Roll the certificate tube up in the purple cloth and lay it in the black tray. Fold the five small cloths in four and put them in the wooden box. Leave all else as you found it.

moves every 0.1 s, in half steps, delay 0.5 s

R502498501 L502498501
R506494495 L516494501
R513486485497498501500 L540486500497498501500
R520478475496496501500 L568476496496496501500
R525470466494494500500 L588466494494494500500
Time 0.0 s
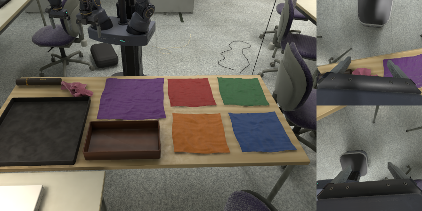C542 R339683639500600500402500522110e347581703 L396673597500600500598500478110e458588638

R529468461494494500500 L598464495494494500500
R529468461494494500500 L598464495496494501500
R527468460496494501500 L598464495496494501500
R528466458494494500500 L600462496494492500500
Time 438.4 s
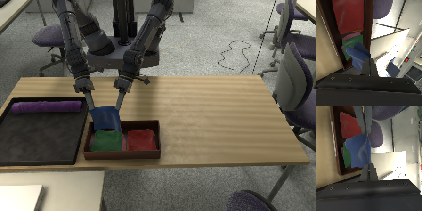C542 R431683443532570436502432427005e389603545 L457683443472569434502431427002e504606545

R502500413473500500500 L500500412473500500500
R502500434479500500500 L502500434479500500500
R499498458485502500500 L505500458485498500500
R500496481 L504498480
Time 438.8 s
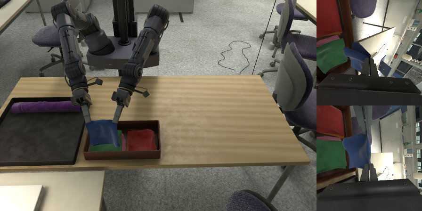C542 R431684423532556423502419442003e389616534 L457684424473555421502419442002e499619537

R501496496
hold
hold
hold
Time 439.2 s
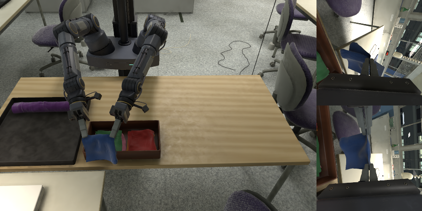C542 R432685405532541415502410457003e389635526 L458685406473541413501410457002e497638529

hold
R501496504 L500496506
hold
L500496506
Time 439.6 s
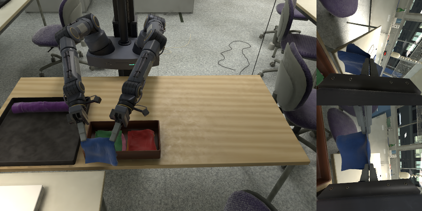C542 R431685402532538413501408460003e390639525 L458685402473539412501408460002e496643528

hold
R501498504
hold
R501498503
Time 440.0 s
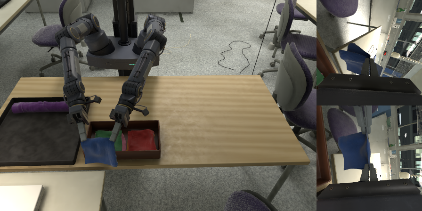C542 R431685402532539413501408460003e390639525 L458685403473539412501409460002e496643528

R502508501 L499508504
R502520501 L499520502
R499534497 L501536498
R499542497 L501542496
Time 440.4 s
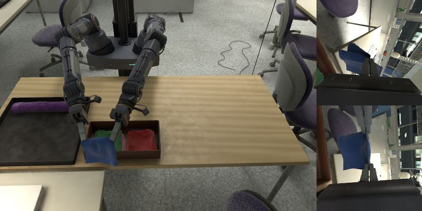C542 R431684402532539413501408460003e390639525 L458684403474539412501409460002e496642528

R499544504503500499500 L501544504502500501500
R500538515504500499500 L500538515504500501500
R502530528510500501500 L499530531511500499500
R501526538516500501500 L498524541516500501500
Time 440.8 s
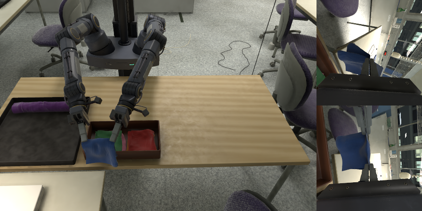C542 R432686402532539413501409460003e391641525 L458687403473539412501409459002e496644528

R500522546519500500500 L498518547519500500500
R498522547521500500500 L497522549519500500500
R498520547521500500500 L499522550521500500500
R499520550521500500500 L501522551521500500500
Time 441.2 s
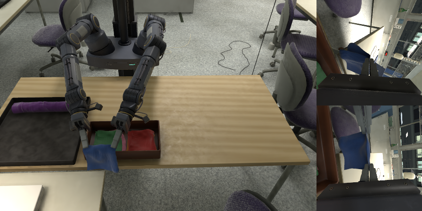C542 R432696402532540414501409458003e390646524 L458696403473540412502409458002e496649527

R499520550521500500500 L499520550523500501500
R498518547522500503500 L497518549523502501500
R498518547523500501500e512476508 L499518550523500501500
R501518551523500501500 L499518550523500501500
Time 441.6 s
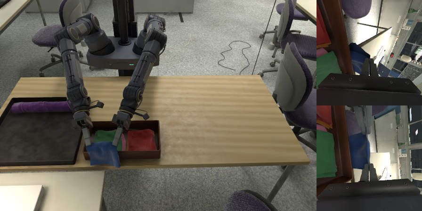C542 R432700409532549419501414449003e389638525 L458700410473549417502414449002e497640528

R499518550523498501500 L497516549523500501500
R498518547525498501500 L500518548523500501500
R498520547523500501500 L498520547523500501500
R500520546521500500500 L498522546521500500500
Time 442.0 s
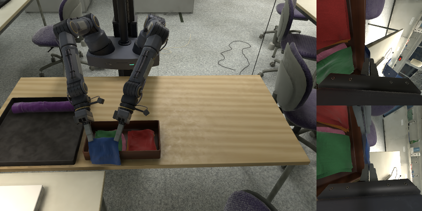C542 R431705419532561427501423436003e390631528 L458705420473561426502423436002e500634530

R498524546519500500500 L498524546519502500500
R499526544516500501500 L501526544517500499500
R499528544516500501500 L501528544516500501500
R499526542515500500500 L499526542515500500500
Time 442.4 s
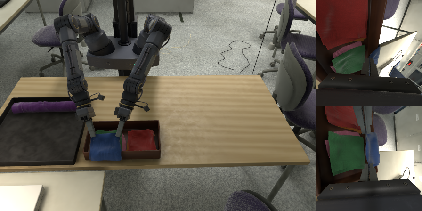C542 R431710430532574440502437423003e391626530 L457710431472573438503436423002e502631532

R499520535513500500500 L499520535513500500500
R499514525508500500500 L499514525508500500500
R500506513 L498506512504500501500
R500502506502500501500 L500502506
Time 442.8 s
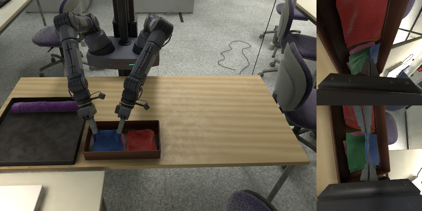C542 R430715439531581451502448415003e391624530 L457715440472582449503448415002e504630532

hold
hold
hold
hold
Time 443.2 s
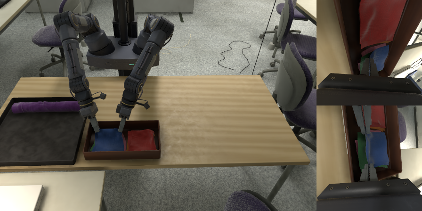C542 R430720446531585458502455411003e391623531 L457720447472585456503455411002e505629533

hold
hold
L500498500
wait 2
R499498502500500500515 L499498502500500500516
R499496502 L499496502
hold
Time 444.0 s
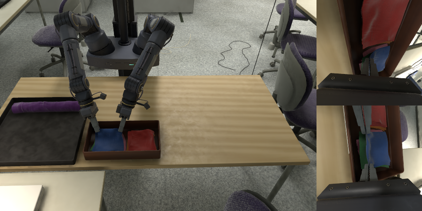C542 R430720447531586459503456410003e391623531 L457720448472586457503456410002e505629533

R499494502 L499494502
R501492504 L500492506
R501488509 L500486508
R500480513 L500480513
R499470516500500500504 L499472516500500500504
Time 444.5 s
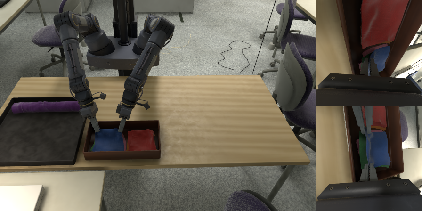C542 R430720447531586459503456410010e391623531 L457720448472586457503456410012e505629532

R498458518 L500458519
R500446519500500500512 L500446521500500500516
R500434521 L499434523
R498424527500500500514 L498424527502500501513
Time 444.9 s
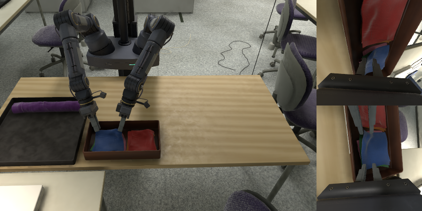C542 R430718448531586459503456410018e391622531 L457718448472586457503456410018e506628533

R495418536502500501500 L495418536503500499500
R492420546504500499513 L492420546504500499512
R488422559506500500500 L486422558506500500500
R484430570508500500510 L485430569508500500510
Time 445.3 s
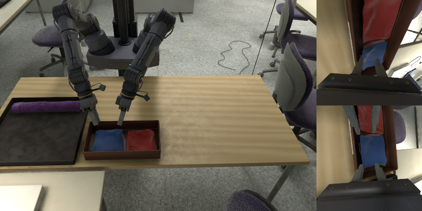C542 R430709451531586459502456410034e390615535 L457709452472586457503456410034e507621536

R484442579510500501500e485446560 L482440578508502500500
R483454581510500501500e485454560 L483454581508500500500
R485468573508498500500e484466552 L483470572508500500500
R486480558e483476541 L488480559506500500500
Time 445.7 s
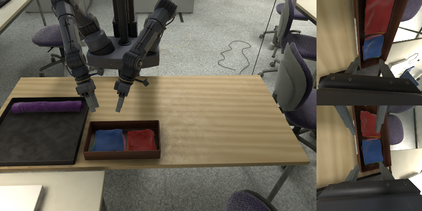C542 R429693459531587461502458409060e388603544 L456693460472587459503458409059e508609544

R492490537504500499500e490486524 L492488537
R498494520 L496494520
hold
R499498502
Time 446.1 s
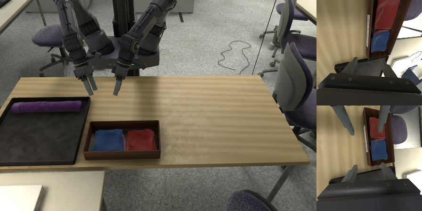C542 R425681475530589466502464407070e384591558 L452681476472589464503463407069e509598555

hold
hold
hold
hold
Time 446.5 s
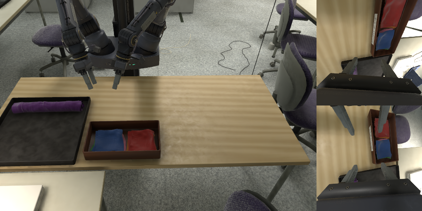C542 R424680482531590468503466406070e382588564 L450680482472590466503465406069e510594560

hold
hold
hold
hold
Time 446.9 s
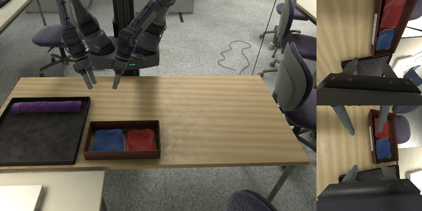C542 R424680482531590468503466406070e382588564 L450680482471590466503465406069e510594560

hold
hold
hold
hold
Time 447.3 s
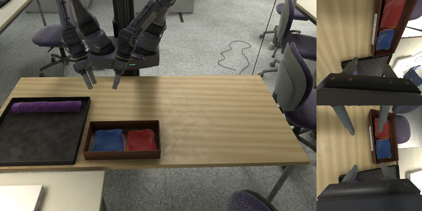C542 R424680482531590468503466406070e382588564 L450680482471590466503465406069e510594560

done
